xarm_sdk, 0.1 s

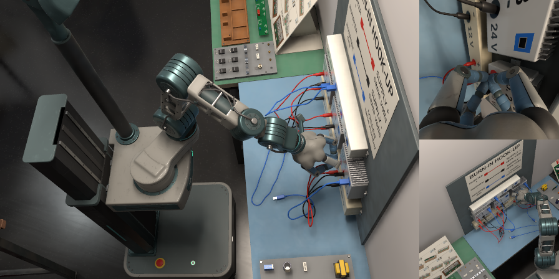R 637 -25 194, 66 1 -75, 54 -69 47, 4, tips 0 -15 153, 9 0 150, 0 8 150, -12 0 152. Base. Camera 469 -579 1377, -15 48 -87, 99 3 -16
arm.set_servo_cartesian([636.6, -25.1, 194.4, 148.0, -27.7, 54.3])
arm.set_gripper_position(19)
arm.move_thumb(0.0, -14.6, 153.1)
arm.move_index(8.8, 0.0, 150.3)
arm.move_middle(0.0, 8.1, 150.0)
arm.move_ring(-12.0, 0.0, 151.8)
base.move(0.0, 0.0, 0.0)

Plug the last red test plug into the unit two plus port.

arm.set_servo_cartesian([638.3, -23.7, 196.2, 147.4, -28.0, 54.7])
arm.set_gripper_position(0)
arm.move_thumb(0.0, 6.8, 139.5)
arm.move_index(-17.8, 0.0, 128.5)
arm.move_middle(0.0, -18.7, 128.2)
arm.move_ring(18.4, 0.0, 127.1)
